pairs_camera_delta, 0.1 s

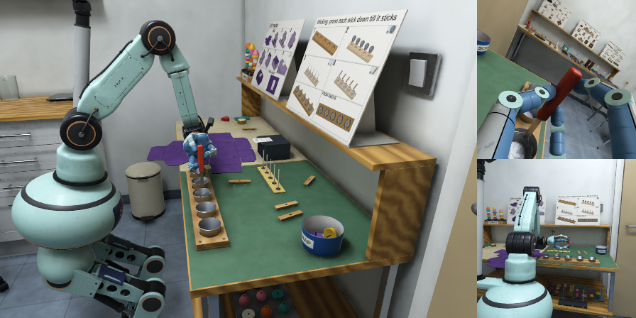R -110 -7 939, 22 35 -91, -98 5 -21, 29, tips 0 -9 146, 23 18 148, -24 15 148. Base. Camera 503, -1 -93 -38

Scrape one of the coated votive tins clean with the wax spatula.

position x=-1 y=+4 z=+1 rotation rx=-0.1 ry=+0.3 rz=+0.2 grip=-15 thumb thumb_x=+0 thumb_y=+17 thumb_z=-11 index index_x=-6 index_y=-16 index_z=-4 middle middle_x=+6 middle_y=-15 middle_z=-5 | base forward=+0 left=+0 turn_left=+0.0
